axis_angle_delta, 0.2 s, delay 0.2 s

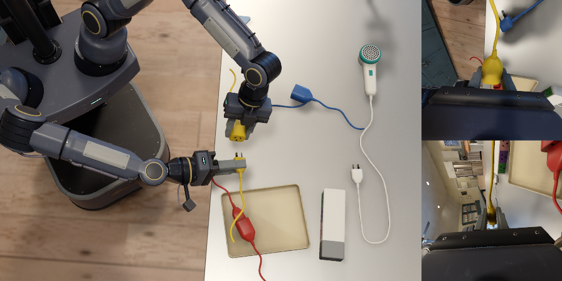R 632 299 138, 32 90 -29, -7 -28 -96, 19. L 547 343 125, 15 -38 -91, 51 82 -26, 39. Camera 997 73 1401, -34 15 -93, 49 87 -4

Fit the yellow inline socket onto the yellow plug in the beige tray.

right position: 0.0 0.0 0.0; gripper: 0.0
left position: 2.8 -1.5 0.3; rotation: -0.28 0.16 0.95 3.7; gripper: 0.0
